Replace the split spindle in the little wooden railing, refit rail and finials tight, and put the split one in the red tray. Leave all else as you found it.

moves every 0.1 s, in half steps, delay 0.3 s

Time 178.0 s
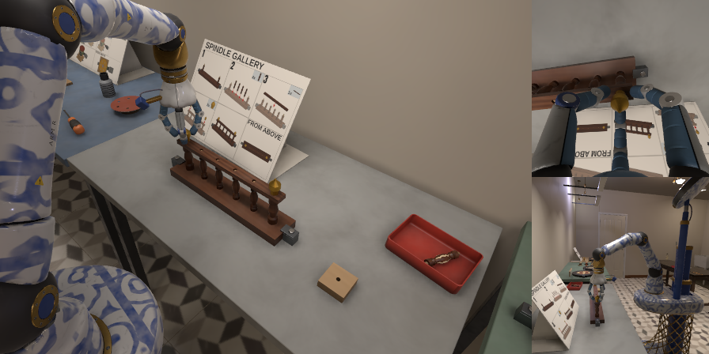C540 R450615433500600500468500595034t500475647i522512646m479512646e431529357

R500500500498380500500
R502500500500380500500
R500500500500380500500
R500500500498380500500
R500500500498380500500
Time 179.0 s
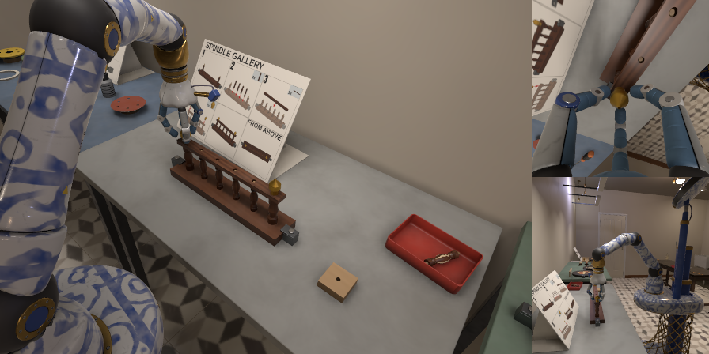C540 R450615433500600500444500417034t500475647i522512646m479512646e444529355

R500502500498454500500t500506499i496498500m504498500e566522496
R502500500500466500500t500505500e572528496
R502498500502480500500t500504500i496498500e550522495
Rt500499500i496498500m504498500
R498498500i501500500m504498500
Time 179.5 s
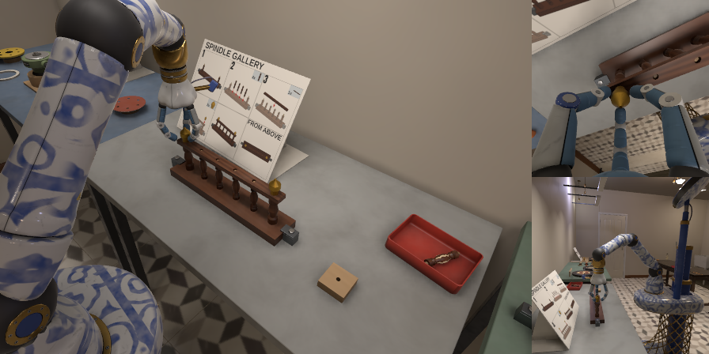C540 R450615433500600499496499400032t500477646i521512646m479512646e453532355

Rm504498500
Rm504497500
Rt500501500i497499499m501499499
Rt500507498i489494496m508495496
R502500500t500512495i483490492m515491491
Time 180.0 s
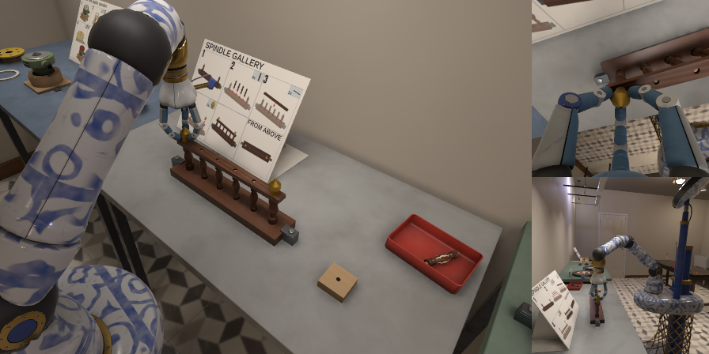C540 R450615433501600500505500400026t500478646i519511647m484510647e460534354

Rt500511495
Rt500508496i487493493m513493493
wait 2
R500498502500550502500t500510495i484491492m515492491
R502498502502600502500t500515493i479488488m520489487
R500498500502618500500t500516492i477487486m522487485
R502498500500620500500t500519490i474485483m525486482
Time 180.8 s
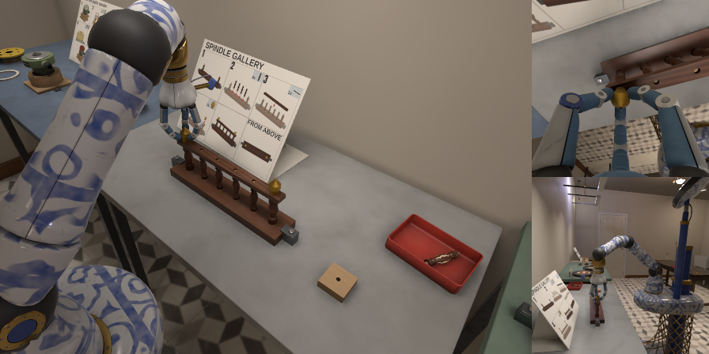C540 R450615433500600500500500400021t500481646i517510646m486508646e460534354

R502498500500620500500t500521489i472484481m528485480
R502498498502620500500t500522487i471484479m529485478
R500498496502620500500t500522488
R500498496500620500500
R500498496500620500500i472484480
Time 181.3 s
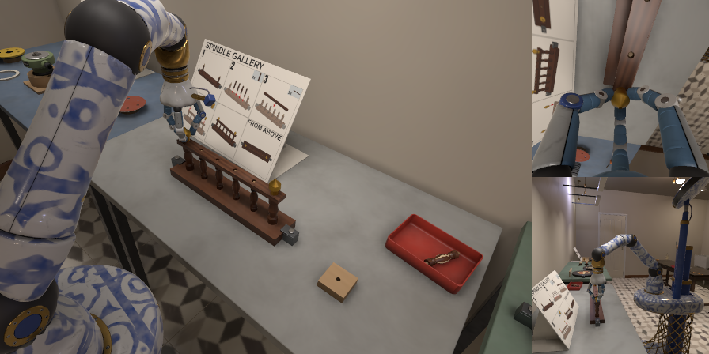C540 R451615434500600500411500454020t500481645i517509646m486508646e453532354

R500498496500620500500
R498498496500620500500
R498498496500620500500
R498498494502620500500
R496498496502620500500
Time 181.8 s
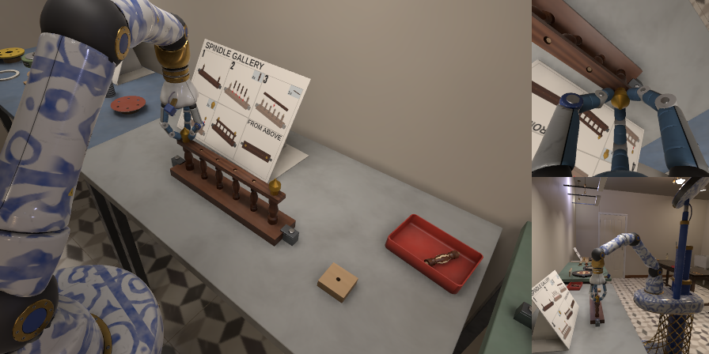C540 R451615434500600500420500561020t500481645i516510646m486508646e447530355

R496498496500620500500
R496498496500620500500
R494498496502618500500
R494498498502618500500
R496498498500620500500
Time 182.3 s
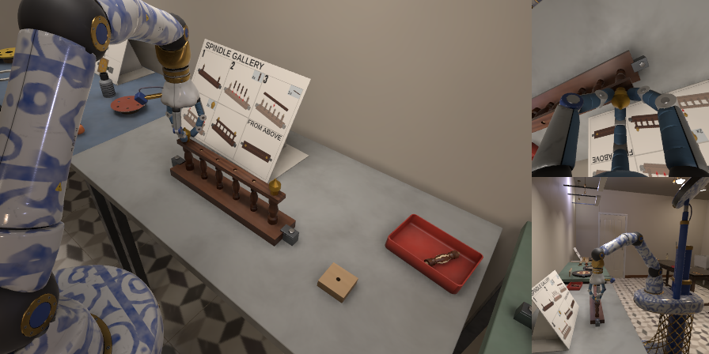C540 R452615433500600500509500600020t500482645i516510646m486508646e440529356

R496498500500620500500
R496498500502620500500
R496498500502620500500
R496498500502620500500
R498498500502620500500
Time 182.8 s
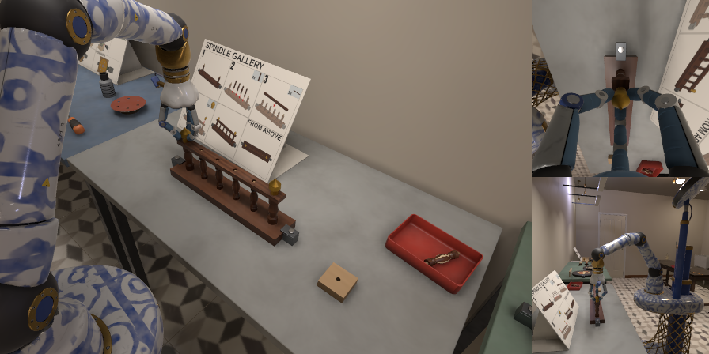C540 R451615433500600499597500524020t500482645i516510646m486508646e434529357

R498498500502620498500
R498498502500620498500
R500498502500620500500
R500498500502616500500
R502498500502592498500i469485479m528483478
